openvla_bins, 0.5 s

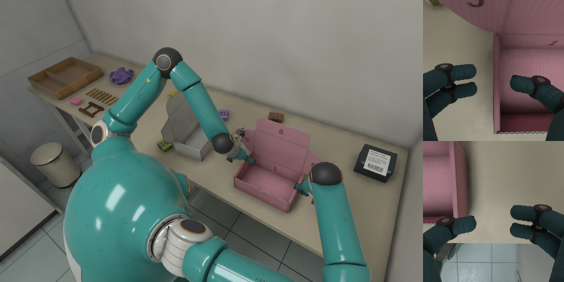R 342 189 772, 27 44 86, 84 32 -43, 37, tips 0 -28 130, 12 26 130, -12 26 130. L 129 69 961, 40 27 88, 80 37 -47, 36, tips 0 27 129, 12 -26 130, -12 -26 130. Base. Camera 855, -10 -70 -71

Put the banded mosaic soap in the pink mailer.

128 128 128 128 128 128 74 128 128 128 128 128 128 128 128 128 105 112 112 99 114 146 72 128 128 128 128 128 128 128 128 128 128 128 128
